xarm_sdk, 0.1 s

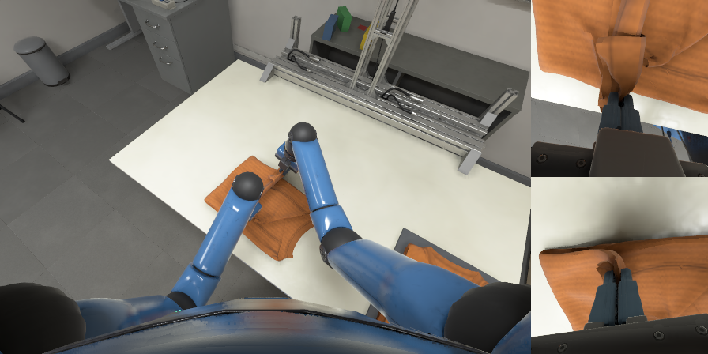R 596 -70 111, 13 16 -98, -63 -75 -20, 7. L 428 77 113, 13 16 -98, -63 -75 -20, 5. Base. Head 0 58. Camera 100 -1 858, 53 0 -85, 0 -100 0
right.set_servo_cartesian([595.9, -69.7, 110.7, -168.2, 0.3, -40.3])
right.set_gripper_position(61)
left.set_servo_cartesian([427.9, 76.7, 113.3, -168.3, 0.3, -40.1])
left.set_gripper_position(43)
base.move(0.0, 0.0, 0.0)
head.move(-0.1, 58.0)

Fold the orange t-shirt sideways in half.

right.set_servo_cartesian([602.0, -57.7, 111.4, -168.1, 0.3, -40.3])
left.set_servo_cartesian([434.1, 88.7, 113.0, -168.1, 0.3, -40.1])
left.set_gripper_position(57)
base.move(-5.9, -10.8, 0.0)
head.move(-0.1, 57.9)
